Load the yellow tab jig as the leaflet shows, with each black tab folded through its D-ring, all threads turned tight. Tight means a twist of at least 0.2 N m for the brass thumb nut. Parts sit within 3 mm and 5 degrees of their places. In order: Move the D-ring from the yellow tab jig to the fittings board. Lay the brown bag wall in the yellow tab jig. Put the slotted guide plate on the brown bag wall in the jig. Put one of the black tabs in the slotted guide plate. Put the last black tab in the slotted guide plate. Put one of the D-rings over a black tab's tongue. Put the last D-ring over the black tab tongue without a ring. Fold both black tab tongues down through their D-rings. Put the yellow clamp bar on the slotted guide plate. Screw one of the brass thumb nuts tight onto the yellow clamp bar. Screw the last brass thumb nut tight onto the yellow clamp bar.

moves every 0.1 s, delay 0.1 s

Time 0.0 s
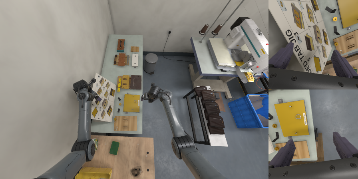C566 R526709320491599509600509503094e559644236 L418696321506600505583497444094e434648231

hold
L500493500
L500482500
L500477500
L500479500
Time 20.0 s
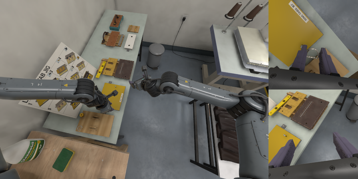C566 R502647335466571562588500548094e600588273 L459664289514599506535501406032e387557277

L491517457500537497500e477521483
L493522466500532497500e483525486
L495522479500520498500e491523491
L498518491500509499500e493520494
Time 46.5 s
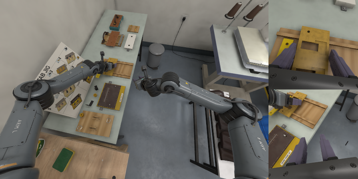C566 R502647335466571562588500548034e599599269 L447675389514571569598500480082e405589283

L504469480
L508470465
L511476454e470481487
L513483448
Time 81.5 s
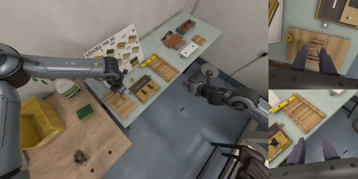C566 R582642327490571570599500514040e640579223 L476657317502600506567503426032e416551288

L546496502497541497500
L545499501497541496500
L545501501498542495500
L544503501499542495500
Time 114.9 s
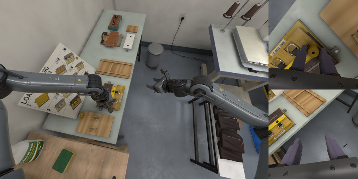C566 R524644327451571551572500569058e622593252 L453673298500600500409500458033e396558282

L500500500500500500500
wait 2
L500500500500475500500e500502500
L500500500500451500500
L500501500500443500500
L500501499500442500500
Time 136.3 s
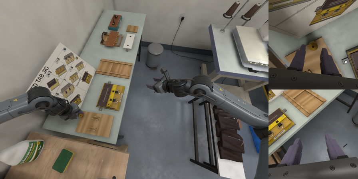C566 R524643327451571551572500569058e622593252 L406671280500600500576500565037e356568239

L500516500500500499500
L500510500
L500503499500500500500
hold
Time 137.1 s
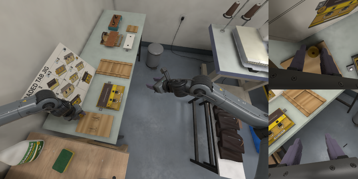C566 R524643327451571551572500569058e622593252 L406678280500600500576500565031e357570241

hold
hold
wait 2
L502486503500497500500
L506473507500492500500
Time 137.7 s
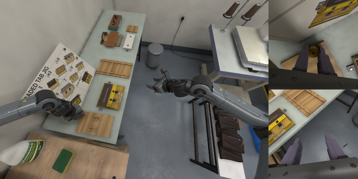C566 R524643327451571551572500569058e622593252 L406677280500600500576500565025e357570241

L517468518500478500500
L529469530500464500500
L538475538500458500500e526488545
L541483541500457500500e532489549
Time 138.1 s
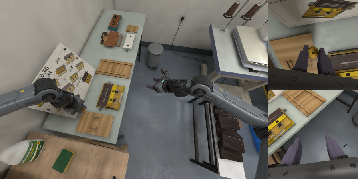C566 R524644327451571551572500569058e622593252 L415664290500600500544499590025e360566247

L541489542500457500500
L542494542500457500500
L542497542500457500500
Re500501500 L542500542500456500500e543502536
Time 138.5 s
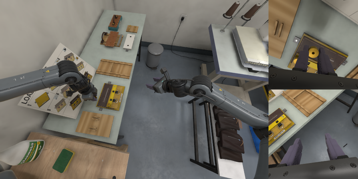C566 R524644327451571551572500569058e622593252 L434660309500600500479500598025e376564268

L542504542501456499500e546497533
L541507542501457500500e549503530
L537513539501457500500e547514524
L532519532501461500500e542519517
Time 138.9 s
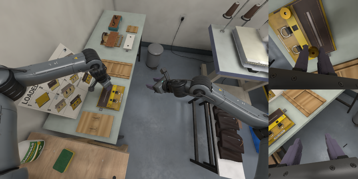C566 R524644327451571551572500569058e622593252 L452662327500600500423500564025e397565283

L520520520501473500500
L508519509500486500500
L501511503
L499503501501499500500
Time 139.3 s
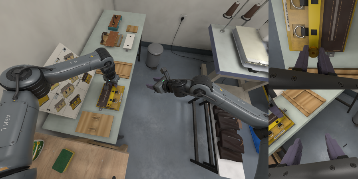C566 R524644327451571551572500569058e622593252 L460670335500600500406500533025e411572288

hold
hold
L500502500
L500503500
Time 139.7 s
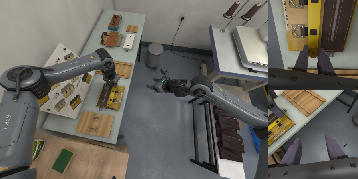C566 R524644327451571551572500569058e622593252 L460670335500600501406500533025e411573288

L500503500
L500503500
L500504500
L500504500
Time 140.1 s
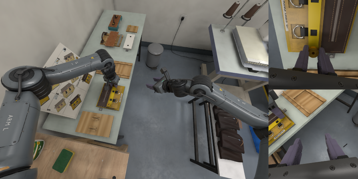C566 R524644327451571551572500569058e622593252 L460672335500600501406500533025e411574288

L500503500
hold
hold
L500500500500524500500
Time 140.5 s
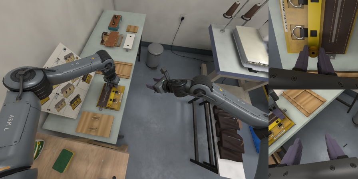C566 R524644327451571551572500569058e622593252 L460673335500600501406500533025e411575288

L500500500500549500500
L500500500500557500500e504485502
L500500500500557500500
L500500500500557501500
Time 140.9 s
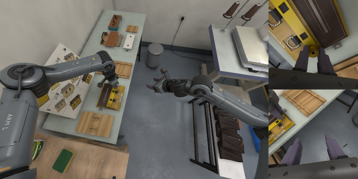C566 R524644327451570551572500569058e622593252 L460673335500600501449500586025e412571289

L500500500500558501500e509483503
L500500500500558501500
L500500501500557501500
L500500501500558501500e505494501
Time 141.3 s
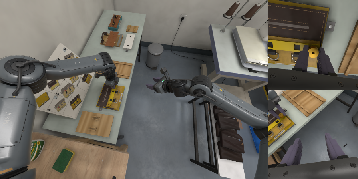C566 R524644327451571551572500569058e622593252 L460673335500600500535500594025e416564290

L500500501500558500500e502499500
L500500501500557500500e499500500
L500500501500558501500e500499501
L500500501500558501500e499499501
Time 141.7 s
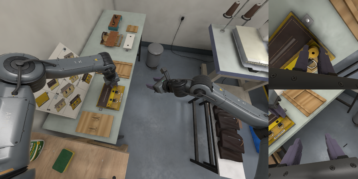C566 R524644327451571551572500569058e622593252 L460673335500600500595500532025e417562290

L500500501500558500500e500499500
L500500501500558500500e499500500
L500500501501558501500e500499500
L500500501500558500500e501500500
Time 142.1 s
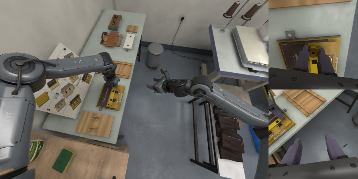C566 R524644327451571551572500569058e622593252 L460673335500600500585500447025e417562290

L500500501500558501500e499500501
L500500501501557501500e500499500
L500500501500558500500e500498500
L500500501500558500500e500500500
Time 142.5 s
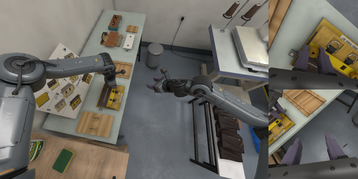C566 R524644327451571551572500569058e622593252 L460673335500600501513501401025e417561290

L500500501500558500510
L500500500500558500508
L500500500500554501500
L500500500500533501500
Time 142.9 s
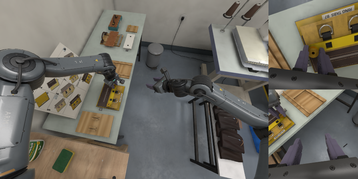C566 R524644327451571551572500569058e622593252 L460673335500600501431501427029e419559290

L501500500500511500500
L500500500
hold
hold
hold
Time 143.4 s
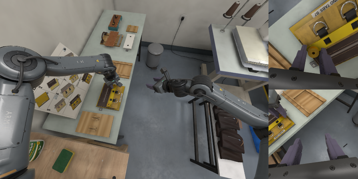C566 R524644327451571551572500569058e622593252 L460673335500600501419500442033e421556290

L500500500500476500500
L500500500500451500500
L500500500500444499500
L500500500500444499500
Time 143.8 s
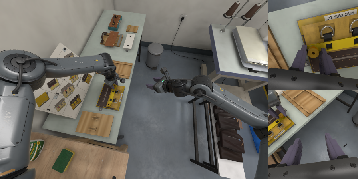C566 R524644327451571551572500569058e622593252 L460673335500600501454501411033e419559290

L499500500500443500500
L500500500500443500500
L501500500500443500500
L500500500500443500500
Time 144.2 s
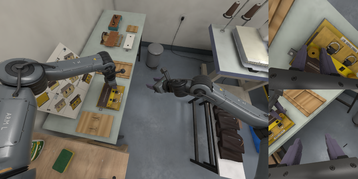C566 R524644327451571551572500569058e622593252 L460673335500600501539501408033e414566290

L500501500500443500500
L500501500500443499500
L500500500500443499500
L500500500500443500500
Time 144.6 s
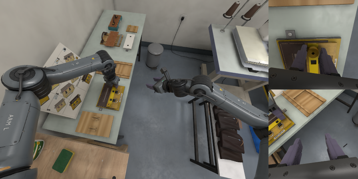C566 R524644327451571551572500569058e622593252 L460673335501600501596500471033e412573289

L501500500500444500500
L500500500500444500500e498508498
L499500500500443500500e500502500
L500500500500443500500
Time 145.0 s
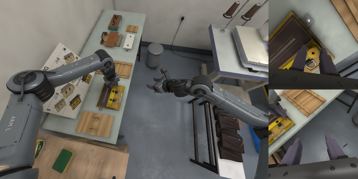C566 R524643327451571551572500569058e622593252 L460673335500600501584500555033e410578288

L501500500500443500500e500501499
L500500500500443500500e501500500
L500499500500443499500e500496501
L500501500500443499481
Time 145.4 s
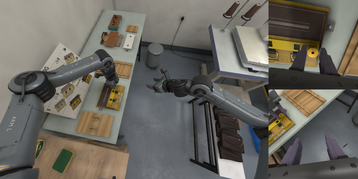C566 R524644328451570551572500569058e622593252 L460673335500600501511499599033e410579287

L500500500500443500500e501502500
L500500499500451500500
L501500500500492500500e501496501
L500500500500535500500
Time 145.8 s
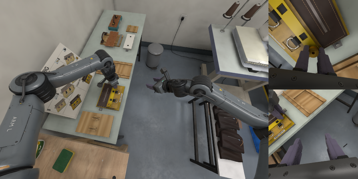C566 R524644327451571551572500569058e622593252 L460673335500600501443499582024e410580287

L500500500500554500500
L500500500500557500500
L500500500500557501500e505486503
L500500501500557501500
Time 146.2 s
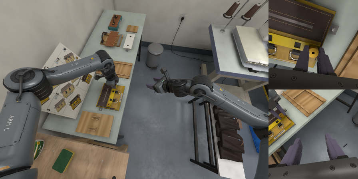C566 R524644327451571551572500569058e622593252 L460673335500600501518499598024e411575288

L500500501500557500500
L500500501500557501500
L500500501500557501500
L500500501500557500500
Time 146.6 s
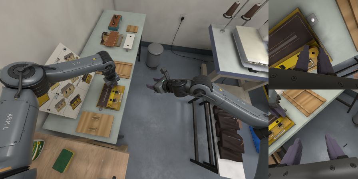C566 R524644327451571551572500569058e622593252 L460673335500600500587500549024e413570289

L500500501500557500500
L500500501501557501500
L500500501501557501500
L500500501500557500500e502494501
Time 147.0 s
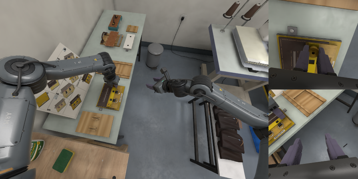C566 R524644327451571551572500569058e622593252 L460673335500600501593500464024e415564290

L500500501500557501500e501503500
L500500501501557501500e499501500
L500500501500557500500e499501500
L500500501500557500500e499502500
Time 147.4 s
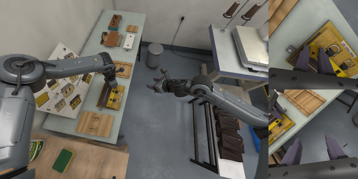C566 R524643327451571551572500569058e622593252 L460673335500600500532500405024e416563290

L500500501500557500500e500501500
L500500501500557500510
L500500500501557500509
L500500500501553501500
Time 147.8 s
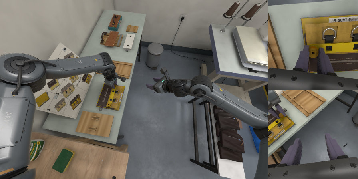C566 R524644327451571551572500569058e622593252 L460673335500600500448501415024e417562290

L500500500500533501500
hold
L500500500
L500500500500500500500
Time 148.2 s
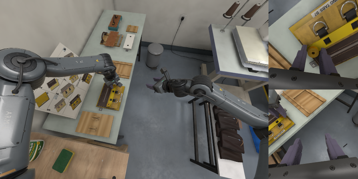C566 R524644327451571551572500569058e622593252 L460673335500600501419500442033e419558290

hold
hold
L501500500500476499500
L501500500500451499500
L499500500500443500500
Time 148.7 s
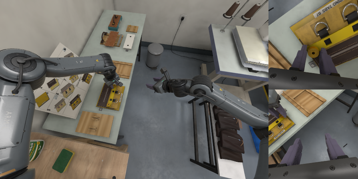C566 R524644327451571551572500569058e622593252 L460673335500600501428501430033e418559290

L499500500500443500500
L500500500500443500500
L500500500500444500500
L500500500500444500500
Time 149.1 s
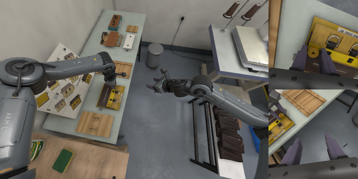C566 R524644327451571551572500569058e622593252 L460673335500600501508501400033e414566290

L500501500500443500500
L500501500500443499500
L500500500501443499500
L500500500500443500500
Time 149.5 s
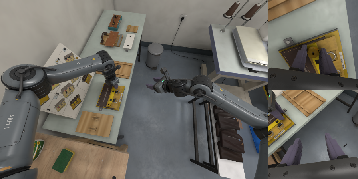C566 R524644327451571551572500569058e622593252 L460673335500600500581500442033e412573289

L501500500500443500500
L501500500500443500500
L500500500500443500500e500505499
L499500500500443500500e499500499
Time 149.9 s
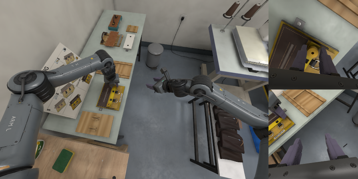C566 R524644327451571551572500569058e622593252 L460673335500600501597500525033e410579287

L500500500500444499500e499498500
L500500500500443499500e499499500
L500500500500443500500e502500501
L500500500500443500500e501502500
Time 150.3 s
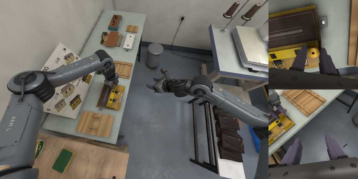C566 R524644327451571551572500569058e622593252 L460673335500600501543499590033e410579287

L500500500500443499482e499499500
L500500500500443499500e499499500
L500500500500451500500e502499501
L500500500500491500500
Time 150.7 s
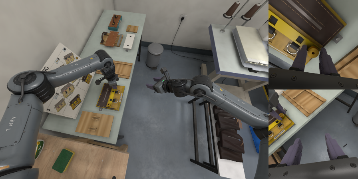C566 R524644327451571551572500569058e622593252 L460673335500600501458499591033e410579287

L500500500500535500500
L500500500500554500500e504486504
L500500500500557501500
L500500500500557501500
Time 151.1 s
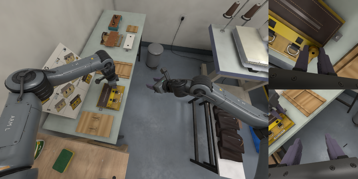C566 R524644327451571551572500569058e622593252 L460673335500600501486499599025e411575288

L500500500500557501500
L500500501500557500500
L500500501500557500500
L500500501500557501500
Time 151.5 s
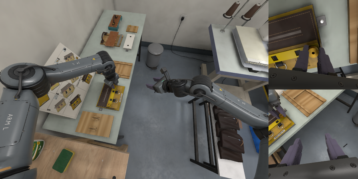C566 R524644327451571551572500569058e622593252 L460673335500600500567499574025e413570289

L500500501501557501500
L500500501501557500500
L500500501500557500500
L500500501500557501500e505495501
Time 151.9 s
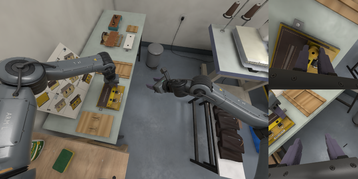C566 R524644327451571551572500569058e622593252 L460673335500600501600500496025e415565290

L500500501501557501500e499501500
L500500501501557500500e499499500
L500500501500557500500e502499500
L500500501500557501500e499501501
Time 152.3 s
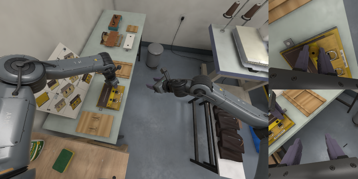C566 R524644327451571551572500569058e622593252 L460674335500600501561500421025e416564290

L500500501500557500500e499501500
L500500501500557500500e501499500
L500500501500557500510
L500500501501557500508
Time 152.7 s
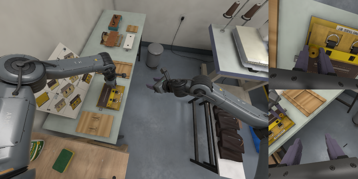C566 R524644327451571551572500569058e622593252 L460673335500600500478500402025e416563290

L500500500501553501500
L500500500500533501500
hold
hold
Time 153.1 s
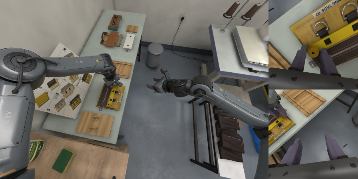C566 R524643327451571551572500569058e622593252 L460673335500600501419500441033e420558290

L500500500500500500500
hold
hold
L500500500500475500500
L500500500500451499500
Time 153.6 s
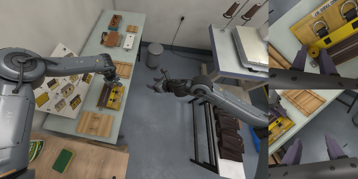C566 R524643327451571551572500569058e622593252 L460673335500600501419500442033e420558290

L500501500500444499500
L499500500500444500500
L500500500500443500500
L500500500500443500500
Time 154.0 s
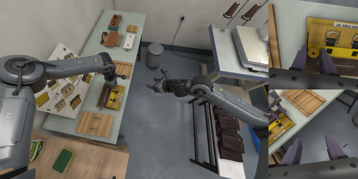C566 R524643327451571551572500569058e622593252 L460673335500600501485501401033e415564290

L500500500500443500500
L500500500500443500500
L500500500500443500500
L500500500500443500500
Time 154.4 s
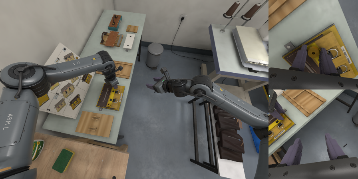C566 R524643327451571551572500569058e622593252 L460673335500600500567500425033e413571289

L500500500500443500500e496511497
L500501500500443500500
L500500500500443500500
L500500500500444499500
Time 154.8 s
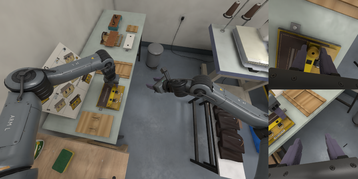C566 R524643327451571551572500569058e622593252 L460673335500600500600500504033e411576288

L500500500501443500500e499502499
L500500500500443500500
L501500500500443499500e501500501
L500501499500443500500e500498500
